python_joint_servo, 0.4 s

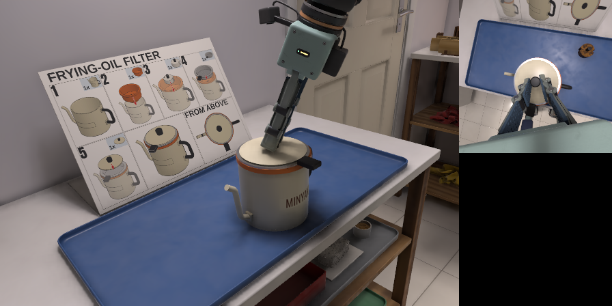R joints -85 41 -103 135 68 57 107, 430 42 982, 35 11 -93, 29 -96 0, 23. Torso joints 317. Camera 117 508 1221, 60 -67 -43, -77 -64 -8
arm.servo_j([-1.484, 0.724, -1.806, 2.353, 1.191, 0.994, 1.860])
arm.gripper.move(0.023)
torso.move(0.317)

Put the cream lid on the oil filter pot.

arm.servo_j([-1.480, 0.723, -1.801, 2.350, 1.191, 0.993, 1.861])
arm.gripper.move(0.038)
